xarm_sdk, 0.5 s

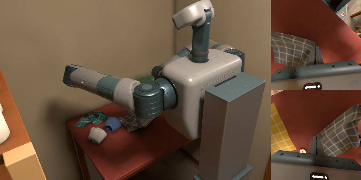R 487 -145 83, 0 0 -100, 46 89 0, 2. L 427 61 83, 0 0 -100, -71 71 0, 2. Base. Camera -520 660 980, 73 -46 -50, -56 -82 -7
right.set_servo_cartesian([487.2, -144.8, 83.0, 179.8, 0.0, 152.8])
right.set_gripper_position(12)
left.set_servo_cartesian([426.6, 60.7, 83.3, -179.9, 0.1, -135.2])
left.set_gripper_position(13)
base.move(0.0, 0.0, 0.0)

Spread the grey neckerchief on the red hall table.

right.set_servo_cartesian([487.6, -144.9, 138.3, 179.8, 0.0, 152.8])
right.set_gripper_position(0)
left.set_servo_cartesian([426.3, 60.7, 139.0, -179.9, 0.1, -135.2])
left.set_gripper_position(0)
